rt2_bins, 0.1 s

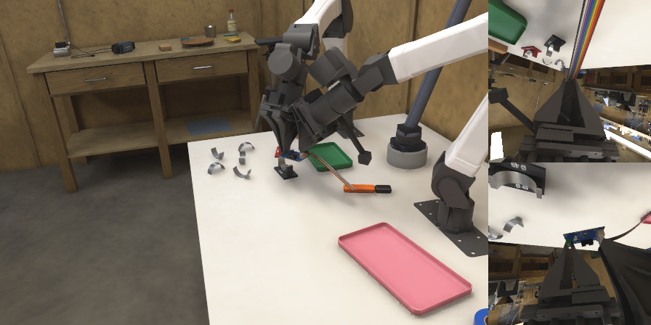R 344 46 110, 40 32 -86, -60 80 1, 6. L 306 87 122, 45 -64 -62, 81 59 -3, 16. Camera 564 950 517, -12 -90 -43, -98 17 -8

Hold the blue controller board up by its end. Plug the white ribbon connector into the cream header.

0 128 129 128 129 128 127 255 128 128 128 134 122 129 234
